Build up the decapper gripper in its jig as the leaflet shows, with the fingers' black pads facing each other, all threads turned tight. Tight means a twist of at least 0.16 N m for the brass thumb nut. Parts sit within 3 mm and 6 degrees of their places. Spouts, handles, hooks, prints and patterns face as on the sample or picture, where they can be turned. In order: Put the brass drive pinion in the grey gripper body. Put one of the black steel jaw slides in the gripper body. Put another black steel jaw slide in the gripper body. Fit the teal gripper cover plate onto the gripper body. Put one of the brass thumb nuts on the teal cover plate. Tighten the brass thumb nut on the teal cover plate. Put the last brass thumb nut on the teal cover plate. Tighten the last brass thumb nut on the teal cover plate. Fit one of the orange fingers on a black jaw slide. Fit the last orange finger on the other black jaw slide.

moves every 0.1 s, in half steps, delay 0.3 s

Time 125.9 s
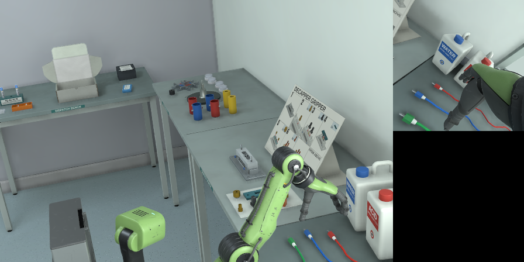C523 R569713578500600500596500526096t515488623i521606624m504606625r487607622e507722551

hold
R500496500e500496500
R500488500e500488500
R500476500e500478500
R500466500e500468500
R500456500e492452497
R500448500e475432493
R500446500e475430493
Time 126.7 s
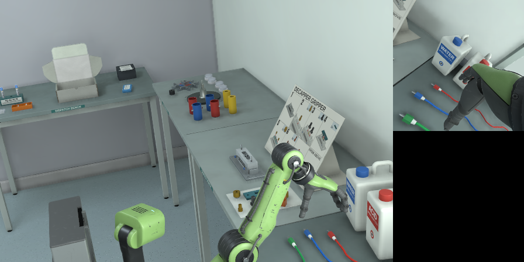C523 R569709578500600500596500526096t515488623i521606624m504606625r487607622e507720551

R501450501e486442496
R501452501e493450498
R501454501e500456500
R500456500e504460502
R501454501e497454500
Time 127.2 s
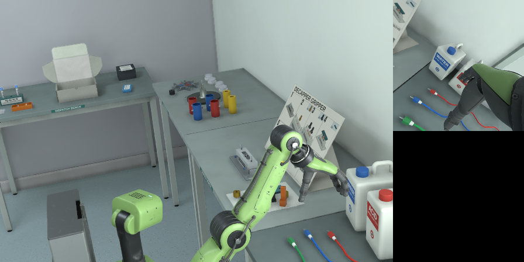C523 R569696577500600500597500526096t515488623i521606624m504606625r487607622e503703550

R501454501e497454500
R499454501e503460500
R501456501e503458500
R503454500e499456499
R500452500e496452498
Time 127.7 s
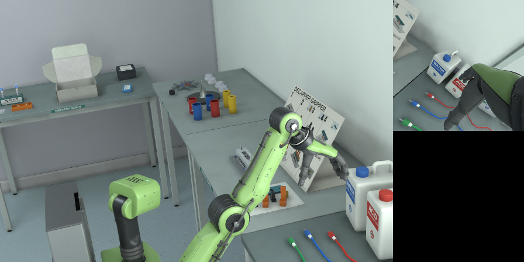C523 R569683578500600500597500526096t515488623i521606624m504606625r487607622e503691550

R500452500e499454499
R500454500e500456500
R500458500e508466503
R500466500e528486507
R501478501e527498506
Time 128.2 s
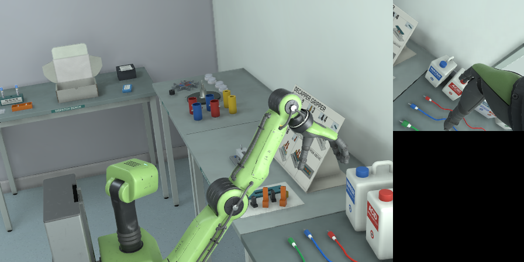C523 R569671578501600500597500526096t515488623i521606624m504606625r487607622e503678550

R503492500e511498503
hold
hold
hold
hold
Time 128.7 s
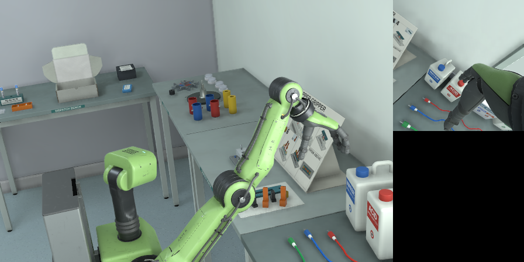C523 R569664578500600500596500526096t515488623i521606624m504606625r487607622e508674551

B498500500
B488500500
B472500500
B460500500
B457500500
B465500500
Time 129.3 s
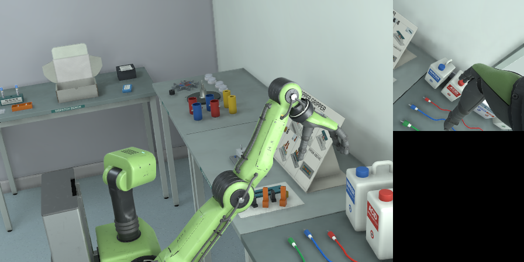C523 R568665577500600500596500526096t515488623i521606624m504606625r487607622e506674550

B480500500
B494500502
B501500506
B502500514
B501500521
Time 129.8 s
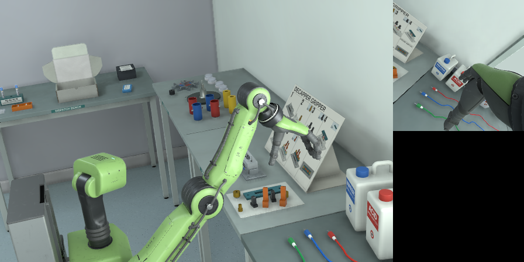C523 R549664572500600500596500526096t515488623i521606624m504606625r487607622e488674545

R497498503 B500500528
B500500534
B501500541
B501500547
B501500552
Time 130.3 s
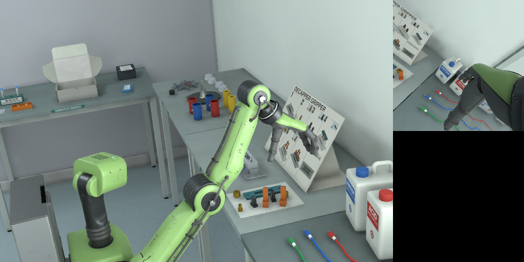C523 R549664581500600500595500532096t515488623i521606624m504606625r487607622e489674551

R499498501 B500500557
R499498501 B501500562
B501500567
R500500503 B501500570
B501500573
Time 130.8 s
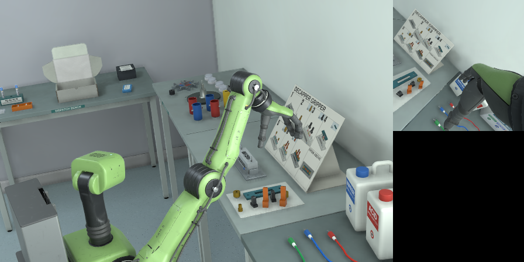C523 R544664605500600500588500547096t515488623i521606624m504606625r487607622e489673567

R497498500 B501500577
B501500580
B501500582
B501500583
B501500584
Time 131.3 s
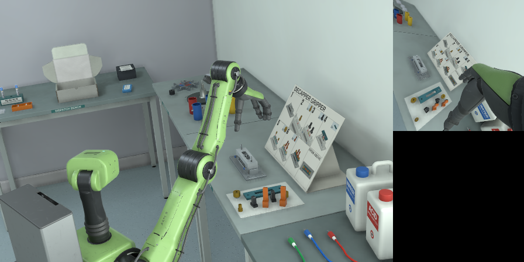C523 R524664645500600500571500571096t515488623i521606624m504606625r487607622e483673590

B501500584
B501500585
B501500583
B501500582
B501500580
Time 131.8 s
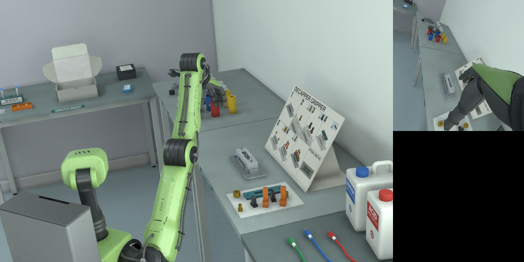C523 R491664679500600500545500589096t515488623i521606624m504606625r487607622e470673615

B501500577
B501500574
B501500570
B501500566
B501500562
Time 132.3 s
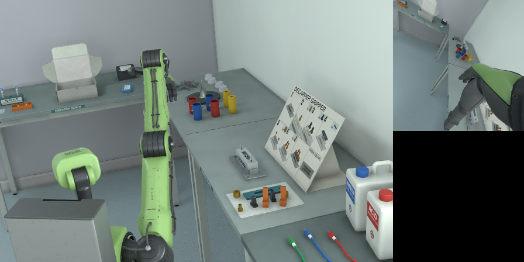C523 R451664701500600500516500599096t515488623i521606624m504606625r487607622e450673633

B501500557
B501500550
R501500499 B501500545
B501500540
B500500533
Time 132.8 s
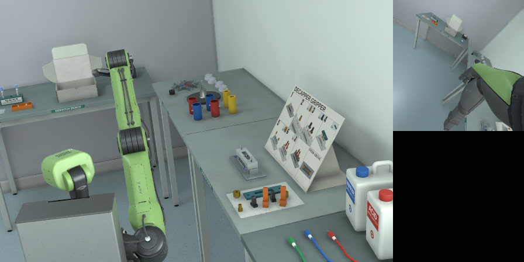C523 R415664709500600500492500600096t515488623i521606624m504606625r487607622e430673643

R501500501 B500500526
B500500520
R503500500 B501500513
R503500500 B500500506
hold
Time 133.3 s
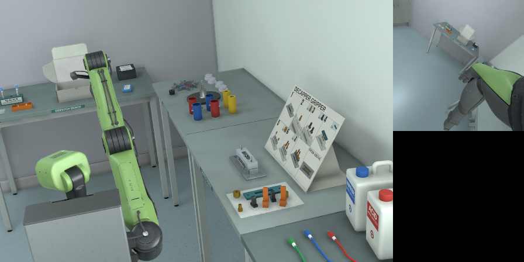C523 R394664710500600500478500597096t515488623i521606624m504606625r487607622e418673646

hold
hold
hold
R500500500
R500494500e500494500
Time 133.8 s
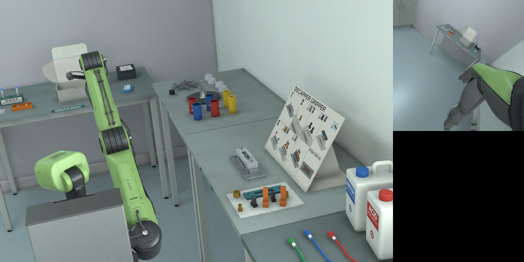C523 R390664709500600500475500597096t515488623i521606624m504606625r487607622e416673647

R500488500e500488500
R500480500e500482500
R500474500e500476500
R500468500e500468500
R500462500e500460497
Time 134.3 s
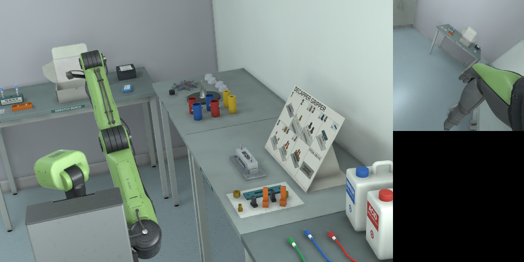C523 R391663709500600500475500597096t515488623i521606624m504606625r487607622e416672647

R500454500e503448489
R499448499e504434478
R499446499e506432476
R499450501e502444487
R500454503e500454497
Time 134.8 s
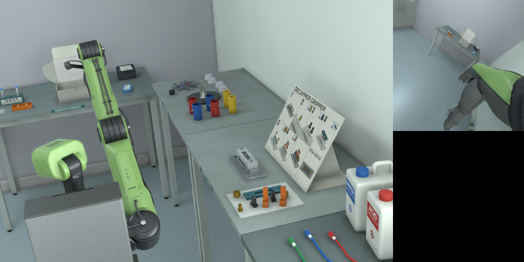C523 R391653709500600500475500597096t515488623i521606624m504606625r487607622e417662646

R500454503e500454497
R499454501e500458500
R499452499e500454497
R499454501e500454497
R499454501e501456499
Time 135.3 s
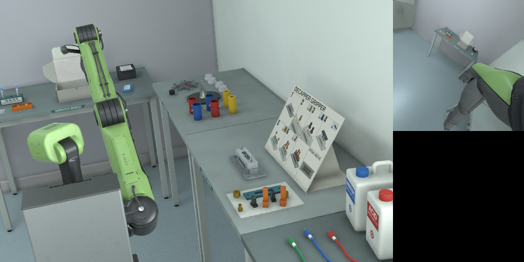C523 R391640709500600500476500597096t515488623i521606624m504606625r487607622e417646643

R500454500e500456500
R500454500e500454497
R500452500e500454497
R500456500e498460504
R499456501e500460503
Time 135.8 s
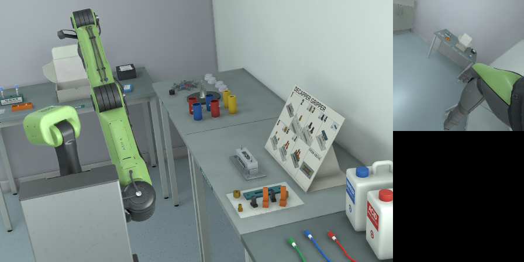C523 R391627709500600500476500597096t515488623i521606624m504606625r487607622e417634642

R500456503e500456500
R500452500e502452496
R500452500e502452496
R500452500e500454497
R499454501e500456500
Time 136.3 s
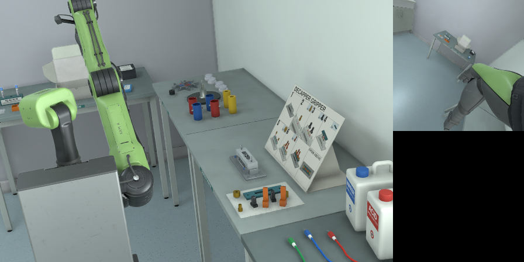C523 R391615709500600500476500597096t515488623i521606624m504606625r487607622e417621643

R499456501e499458501
R499456501e500460503
R500454500e500454497
R500454500e500458500
R499454499e500458503
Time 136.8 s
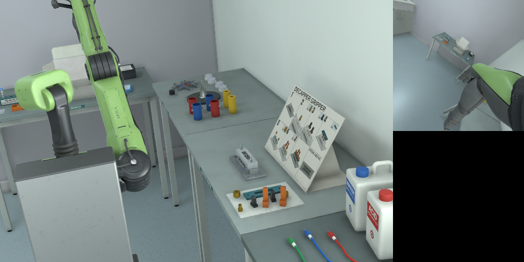C523 R391602709500600500476500597096t515488623i521606624m504606625r487607622e417609643

R499454501e500454497
R499454501e500456500
R500452500e500454497
R500454500e500454497
R500452500e500456500
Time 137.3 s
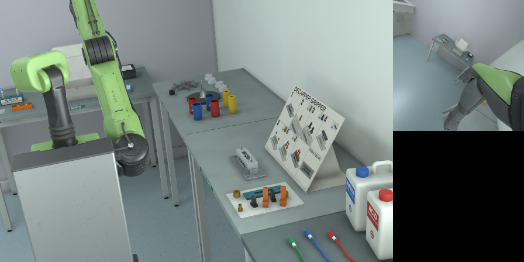C523 R391590709500600500476500597096t515488623i521606624m504606625r487607622e417596643

R500458500e498466510
R500464500e494482524
R499472501e493490525
R500480503e498488513
R500486500e500486503
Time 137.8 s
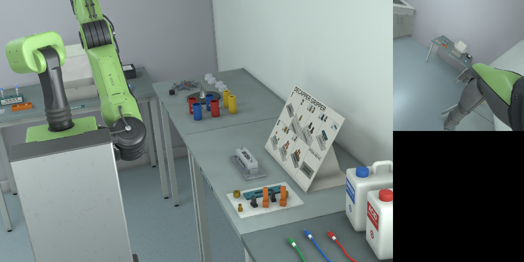C523 R391578709500600500475500597096t515488623i521606624m504606625r487607622e417585644

R500490497e500492497
Re500496497
hold
R500500500
hold
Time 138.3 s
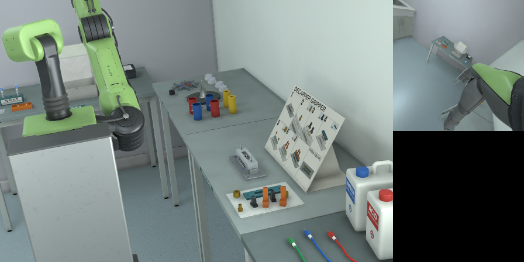C523 R391572709500600500475500597096t515488623i521606624m504606625r487607622e416582647

hold
Rm500498500
Ri498500500m500481499r500489501
Ri496500500m500456485r500458494
Ri495500500m502445462r502437467
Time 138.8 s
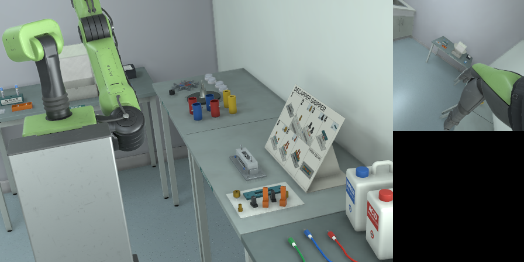C523 R391572709500600500475500597096t515488623i521606624m504606625r487607622e416582647

Rm502459456r503449448
Ri498500500m502482469r502478457
Rr501496479
Rm500499494r500499493
Rt500501500i500499500m500500495r500500495
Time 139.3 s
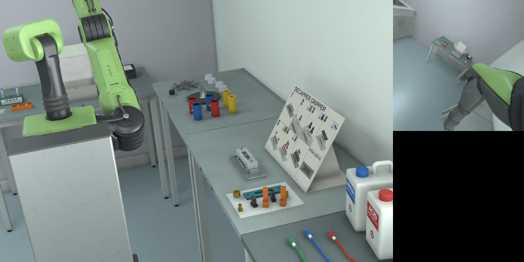C523 R391572709500600500475500597072t515488623i516604624m506545585r490540581e416582647

R508506509500502503500t500509501i500491501
R523518525500506506500t500513501i500489501
R539532543497512508500t500515501i500485501
R551542554495514510500t500513500i500486500
R559552557497516511500t500513500i500487500
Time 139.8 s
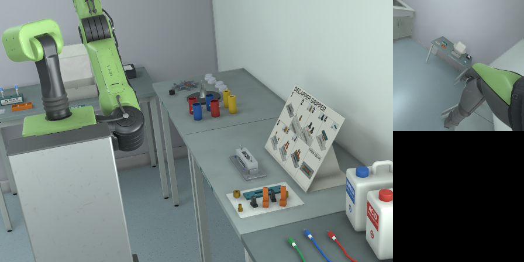C523 R392573710499600500476499597063t515493624i516599625m506543574r490540566e417583648

R562558557497520511500t500514500i500488500
R565562555495520510500t500513500i500488500
R567566550497520508500t500510500i500488500
R568570546495520507500t500509500i500495500
R570572542495520507500t500502500i500496500
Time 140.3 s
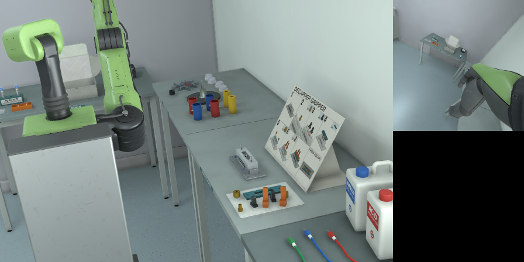C523 R406586725489599497492502600031t515515624i516578625m506543574r490540566e424595659

R570572536497522505500t500503500i499498500
R569576532497522503500t500503499i500495499
R569578526496520501500t501515496i502485496m500500498r500500498
R570578521497520500500t500505499i500494499m500501500r500500499
R570580515497522500500t501511497i501490497m500500498r500501498
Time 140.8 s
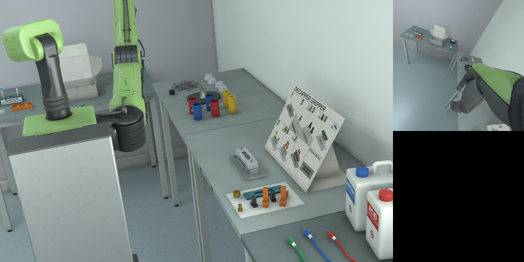C523 R424606737482598497512505599017t515524624i515569625m506543574r490540566e433612668

R570580512496522498500t499492502i498509502m500500502r500500501
R570580507497520497500
R571580501496520496500
R570580494497522494500t500497501
R571580490496522493500
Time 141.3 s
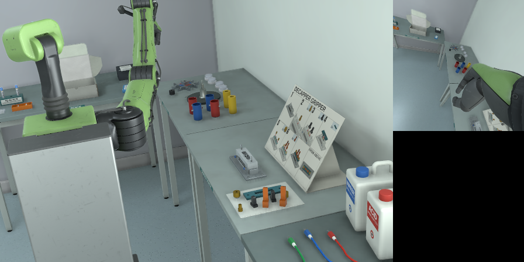C523 R443627742482598497531508595006t515531623i516562624m506543573r490540565e444631672

R570578485496520493500
R569578481496520490500
R568576474496518487500
R568574468496518487500
R567574464498518486500
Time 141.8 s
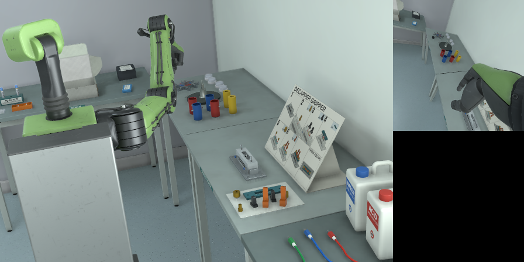C523 R463649740487599497550509586015t515526624i515568625m506543575r490540566e455650670

R566572460497518484500
R565568453495516483500
R564566448495514480500
R561566442496514477500
R557562438496512477500
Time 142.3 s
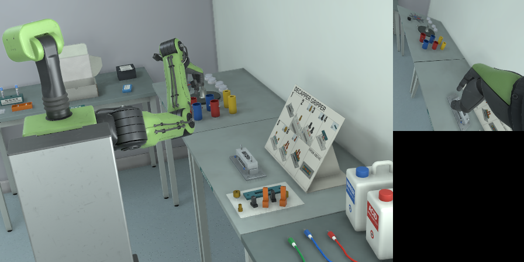C523 R482669731500600496565503576015t515526624i515568625m506543575r490540566e469669662

R553558434494510476500
R551556428494508473500
R544552420495504470500
R537550416492500470500
R529548412489496470500
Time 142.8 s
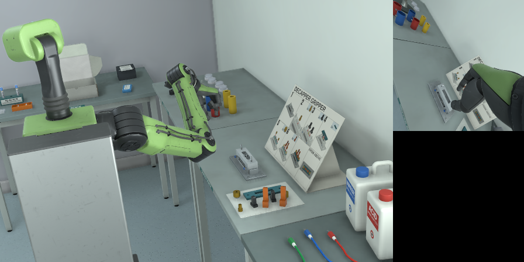C523 R498686714522597491572490569015t515526624i515568625m506543575r490540566e485682645

R519546410488490468500
R509544408486486469500
R501542408484482474500
R491542409483480478500
R482540408478478482500
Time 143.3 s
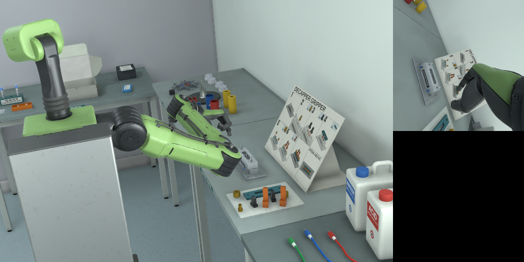C523 R507699690550585486563475573015t515526624i515568625m506543575r490540566e503685620

R478538410477478486500
R475536412478478490500
R476530425479480495500
R481522442483486496500
R489514467489494499500
